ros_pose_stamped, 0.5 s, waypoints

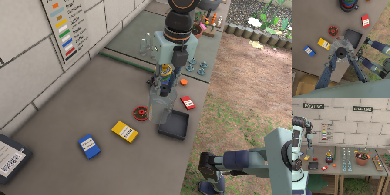R 491 -78 264, -1 1 -100, -83 -56 0, 33. Base. Camera 468 301 666, 13 -62 -78, -95 -30 8
pose: {position: {x: 0.4909, y: -0.0785, z: 0.2637}, orientation: {x: -0.884, y: 0.468, z: 0.005, w: 0.001}}
gripper: {position: 0.0325}
base: {forward: 0.0000, left: 0.0000, turn_left: 0.000}

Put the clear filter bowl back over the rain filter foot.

pose: {position: {x: 0.5180, y: -0.2460, z: 0.3481}, orientation: {x: -0.937, y: 0.349, z: 0.002, w: 0.000}}
gripper: {position: 0.0229}
base: {forward: -0.0001, left: 0.0001, turn_left: 0.000}
